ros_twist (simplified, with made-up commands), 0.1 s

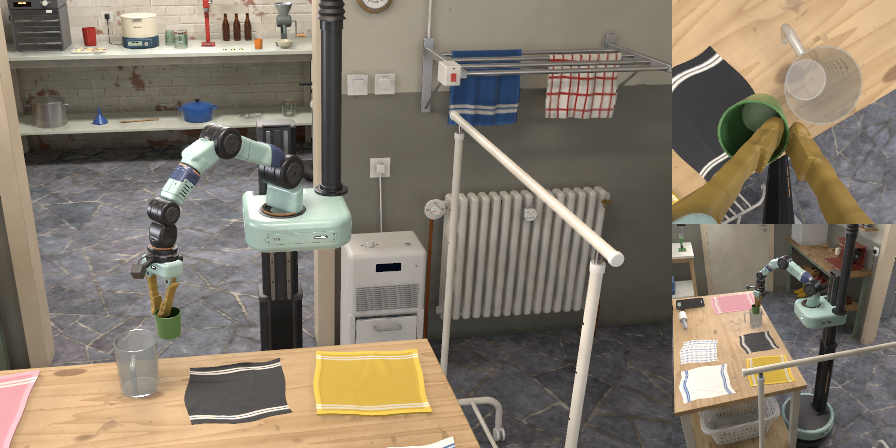R 319 -289 195, 10 -10 -99, -74 -67 -1, 4. Camera 1840 -130 1019, -91 14 -39, 15 99 0

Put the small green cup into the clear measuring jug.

twist: {linear: {x: -0.035, y: -0.177, z: -0.012}, angular: {x: -0.08, y: -0.01, z: -0.33}}
gripper: {position: 0.000}
